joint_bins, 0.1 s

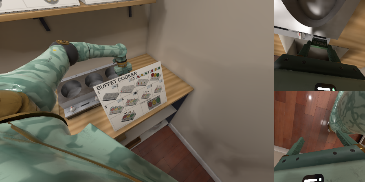R joints 28 29 -128 52 -117 20 -129, 84 -324 558, -26 0 -97, -1 100 0, 110. L joints 84 48 -103 64 130 -86 99, 515 371 961, -10 -17 -98, 88 -48 -1, 55. Torso joints 429. Base. Head 30 50. Camera 105 39 1462, 56 32 -77, 50 -87 0

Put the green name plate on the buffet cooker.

128 128 128 128 128 128 128 255 121 120 132 107 141 120 117 104 128 128 128 128 128 128
